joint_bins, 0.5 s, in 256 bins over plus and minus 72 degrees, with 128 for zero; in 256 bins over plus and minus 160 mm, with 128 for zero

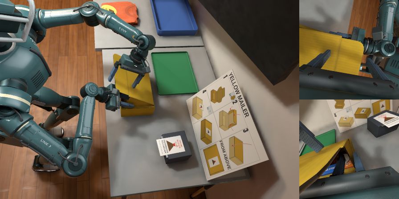R joints 67 39 -76 127 -162 89 84, 512 -115 107, 85 2 -52, -4 -100 -9, 26. L joints 104 0 -95 47 -42 99 -33, 475 -64 200, -45 -33 -83, -88 -1 48, 110. Torso joints 249. Base. Camera 427 -673 1060, 16 51 -85, 99 -11 12

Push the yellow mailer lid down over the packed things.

129 129 130 144 129 143 131 69 128 129 128 130 127 126 129 255 128 128 128 128
